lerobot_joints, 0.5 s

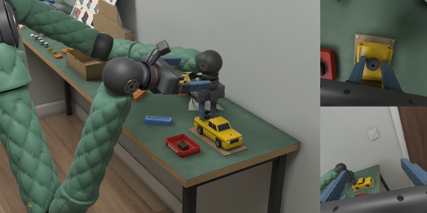R joints 8 16 45 144 -114 88 -3, 536 -465 441, 92 33 -20, 29 -93 -21, 110. L joints 53 20 -64 88 -126 98 154, 792 -10 66, 0 0 -100, 99 11 0, 33. Torso joints 824. Base. Camera 71 -1605 935, 29 85 -43, 95 -32 0
{"right_j1.pos": 7.8, "right_j2.pos": 16.1, "right_j3.pos": 44.8, "right_j4.pos": 144.0, "right_j5.pos": -114.0, "right_j6.pos": 88.2, "right_j7.pos": -3.0, "right_grip.pos": 100, "left_j1.pos": 52.7, "left_j2.pos": 20.0, "left_j3.pos": -64.4, "left_j4.pos": 88.3, "left_j5.pos": -125.6, "left_j6.pos": 98.0, "left_j7.pos": 154.2, "left_grip.pos": 30, "t1.pos": 823.7, "forward.pos": 0.0, "left.pos": 0.0, "turn_left.pos": 0.0}

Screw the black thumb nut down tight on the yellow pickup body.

{"right_j1.pos": 7.8, "right_j2.pos": 16.1, "right_j3.pos": 44.8, "right_j4.pos": 144.0, "right_j5.pos": -114.0, "right_j6.pos": 88.2, "right_j7.pos": -3.0, "right_grip.pos": 100, "left_j1.pos": 52.8, "left_j2.pos": 19.9, "left_j3.pos": -64.3, "left_j4.pos": 88.3, "left_j5.pos": -125.6, "left_j6.pos": 98.2, "left_j7.pos": 154.9, "left_grip.pos": 11, "t1.pos": 823.7, "forward.pos": 0.0, "left.pos": 0.0, "turn_left.pos": 0.0}
